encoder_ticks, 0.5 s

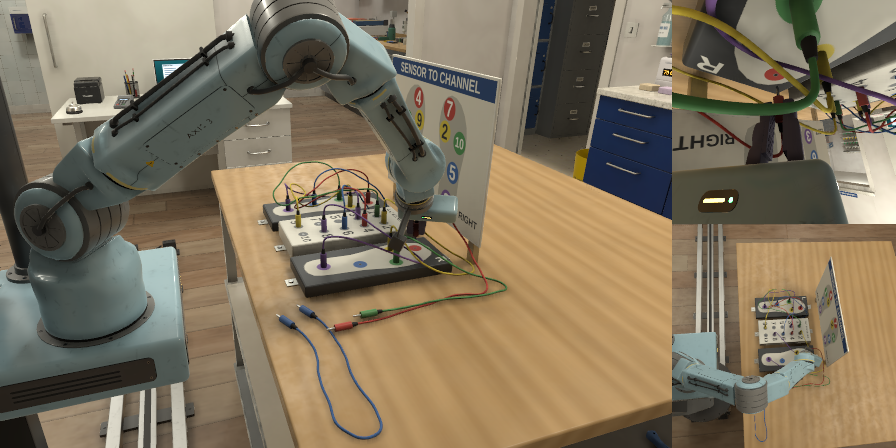R joints 32 51 43 103 -13 23 -64, 628 59 72, 27 46 -85, -86 51 0, 10. Torso joints 516. Base. Camera 204 -741 480, 29 87 -41, 95 -32 0
2407,2625,2532,3222,1895,2310,1319,10,516,0,0,2048

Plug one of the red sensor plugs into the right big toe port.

2401,2646,2522,3223,1892,2288,1321,0,516,0,0,2048
